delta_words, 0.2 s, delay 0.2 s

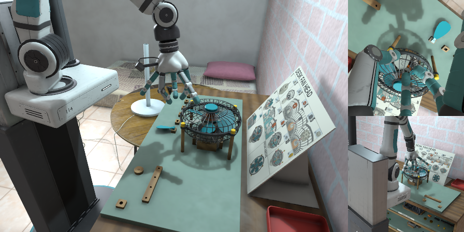R 3 360 713, 12 98 -13, 62 3 79, 34, tips 0 -29 147, 113 -37 129, 13 18 147, -13 18 147, -113 -37 129. Base. Camera 567, 0 52 85, 100 0 0

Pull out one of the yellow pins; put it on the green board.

R right 56 down 32 away 82 tipnear 1 cw 3 tipright 2 close 14t500508500i501500500m498497500r502497500l499500500 B500500500
